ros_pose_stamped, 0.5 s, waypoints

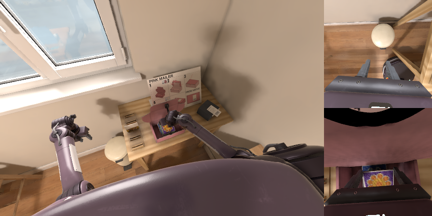R 500 -141 59, 41 5 -91, 12 -99 0, 89. L 494 393 75, 0 0 -100, 0 -100 0, 45. Base. Head -14 55. Camera 125 -17 792, 56 -14 -82, -24 -97 0
right_pose: {position: {x: 0.5004, y: -0.1412, z: 0.0594}, orientation: {x: -0.975, y: -0.059, z: -0.212, w: 0.012}}
right_gripper: {position: 0.0895}
left_pose: {position: {x: 0.4943, y: 0.3928, z: 0.0745}, orientation: {x: 1.000, y: 0.000, z: -0.002, w: 0.001}}
left_gripper: {position: 0.0451}
base: {forward: 0.0000, left: 0.0000, turn_left: 0.000}
head: {pan: -0.245, tilt: 0.957}

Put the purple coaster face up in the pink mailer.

right_pose: {position: {x: 0.5048, y: -0.1402, z: 0.0314}, orientation: {x: -0.975, y: -0.059, z: -0.214, w: 0.012}}
right_gripper: {position: 0.1049}
left_pose: {position: {x: 0.4938, y: 0.3927, z: 0.0744}, orientation: {x: 1.000, y: 0.000, z: -0.001, w: 0.000}}
base: {forward: 0.0001, left: -0.0002, turn_left: 0.000}
